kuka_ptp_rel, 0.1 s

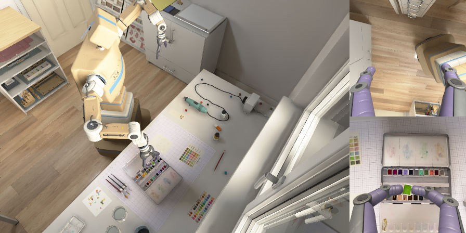R joints 116 76 -115 91 -72 -14 -127, 422 -601 95, 33 -26 -91, -63 -77 -1, 13, tips 0 -16 130, 0 14 130. L joints 131 40 -112 111 -83 28 -133, 369 291 192, 0 0 -100, -34 -94 0, 126, tips 0 75 146, 0 -74 147. Torso joints 396. Base. Camera 563 -1102 1406, -3 55 -84, 100 9 2

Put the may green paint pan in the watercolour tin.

R: GRIP(10.9)
SET_base({forward -3.3, left -0.7, turn_left -0.61})
